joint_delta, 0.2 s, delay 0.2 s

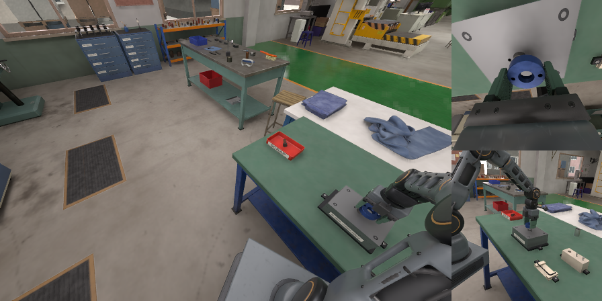R joints 23 22 108 0 50 4, 456 -172 118, 0 0 -100, -46 -89 0, 59. Torso joints 507. Base. Camera 11 204 684, 60 32 -73, 47 -88 0

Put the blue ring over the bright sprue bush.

R486524486502488512490 B500500500
